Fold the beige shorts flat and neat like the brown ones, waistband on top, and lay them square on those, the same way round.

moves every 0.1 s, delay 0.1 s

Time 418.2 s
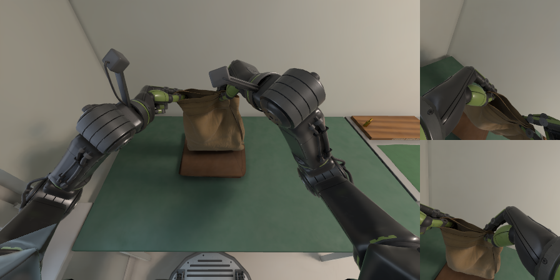C548 R505561344461580546507453588000t514536626i524549625m507551626r490543556l478542551e569595302 L476565346576532557563486424000t513461625i523451625m507450625r490457556l478458551e403599288 E500548

R500493497 L500495497
R500493497 L501494497
R500493497 L501494496
R500493497501500500500 L500495496501499499500
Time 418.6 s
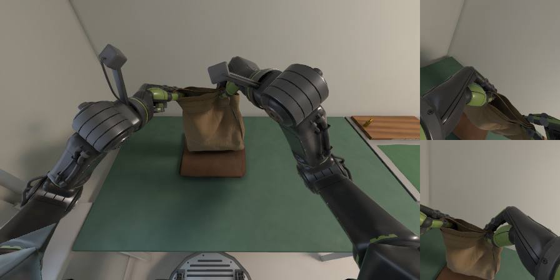C548 R505559343461580546507452588000t514536626i524549625m507551626r490543556l478542551e568593303 L476563346576532557563486424000t513461625i523451625m507450625r490457556l478458551e403598289 E500548

R500493497 L500495497
R500494497 L500496497500500500500
R501495497 L500496498
R501496497 L500497498
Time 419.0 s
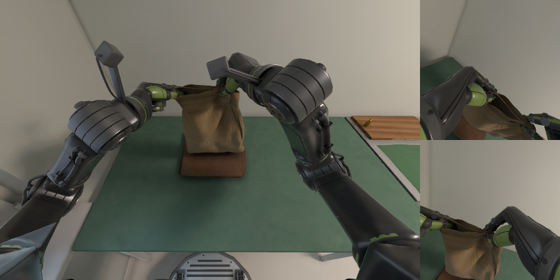C548 R504557343461579547507452587000t514536626i524549625m507551626r490543556l478542551e567592304 L476562345576531557563486424000t513461625i523451625m507450625r490457556l478458551e404597290 E500548

hold
hold
hold
hold
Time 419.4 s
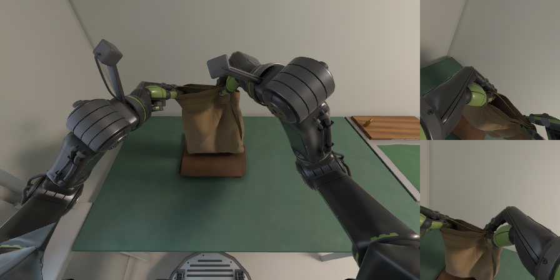C548 R505556342461579547507452587000t514536626i524549625m507551626r490543556l478542551e567591304 L476561345576532557563486424000t513461625i523451625m507450625r490457556l478458551e404597290 E500548

hold
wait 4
R500501498 L501501498
R500504498 L500504497499500500500
R499508497499500500500 L499507496
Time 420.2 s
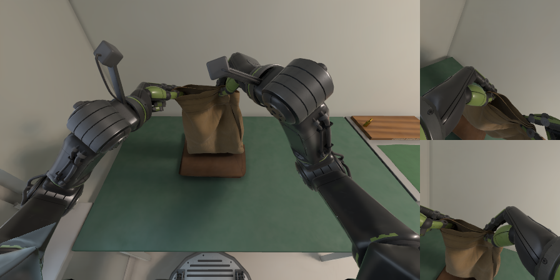C548 R504557342461579547507452587000t514536626i524549625m507551626r490543556l478542551e567592304 L476562344576532557563486424000t513461625i523451625m507450625r490457556l478458551e404597290 E500548

R499511496 L499510496499500500500
R499514496499500500500 L498512497498499500500
R499515497498500500500 L498513497498499501500
R498515498498500500500 L499513496498500501500
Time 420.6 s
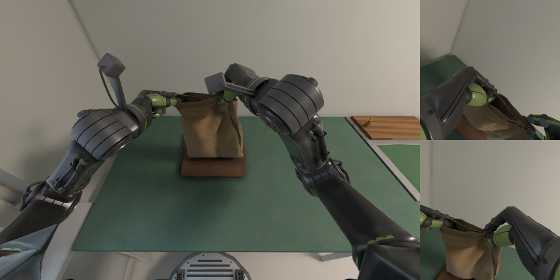C548 R504563341461580545507453588000t514536626i524549625m507551626r490543556l478542551e568595302 L475567343575533557564484425000t513461625i523451625m507450625r490457556l478458551e402600287 E500548

R498515498498499500500 L499513497498500500500e494504492
R498515498498499500500 L497513498498499500500
R498515498498500500500 L497513498498499500500
R497515499498499500500 L498512498497500500500
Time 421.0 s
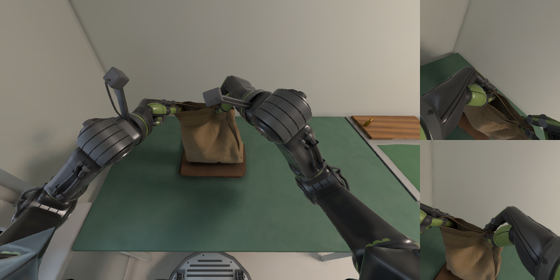C548 R502570341461582543506456590000t514536626i524549625m507551626r490543556l478542551e568600299 L474573343574535557565482426000t513461625i523451625m507450625r490457556l478458551e400602283 E500548

R497515500498499500500 L497513499497500500500
R498515500497499500500 L497513500497499500500
R497515501496499501500 L497513500496499501500
R497516502496499501500e504506494 L496513501496499501500
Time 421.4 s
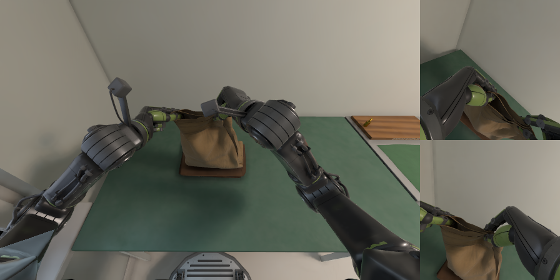C548 R501577341460583539505460592000t514536626i524548625m507551626r490543556l478542551e569604295 L473580343574538555565478427000t513461625i523451625m507450625r490457556l478458551e398604279 E500548

R497516503497499500500 L496513502496499500500
R497515504497499500500 L496513502496499500500
R497514504497499500500 L497512502496499500500e496500495
R497514504496499500500 L497512503496499500500
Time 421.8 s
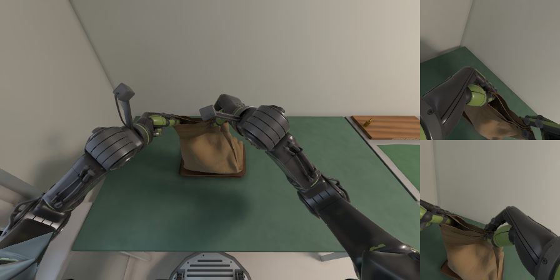C548 R499584343460585534504465594000t514536626i524548625m507551626r490543556l478542551e570607293 L471586344573542554566474430000t513461625i523451625m507450625r490457556l478458551e397606276 E500548

R498513505496499501500 L497512503496499500500
R498513505496500501500 L498511504496499500500
R499512506496500500500 L498510505496499501500
R499511507496499500500 L498510506495499501500
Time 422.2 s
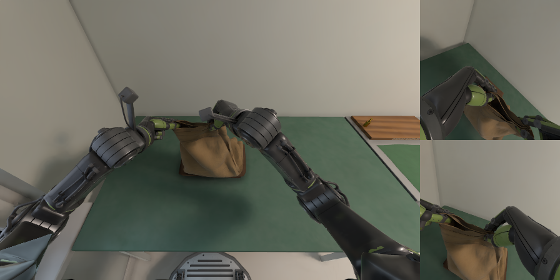C548 R498591346459587528503471596000t514536626i524548625m507551626r490543556l478542551e570609291 L469592346572545552567470432000t514461625i523451625m507450625r490457556l478458551e396606275 E500548

R499511509496499500500 L499510507495499500500
R499511510496499500500 L499510508496499500500
R499511510496499500500 L498510509496499500500
R499511511496500501500 L499509510496499500500
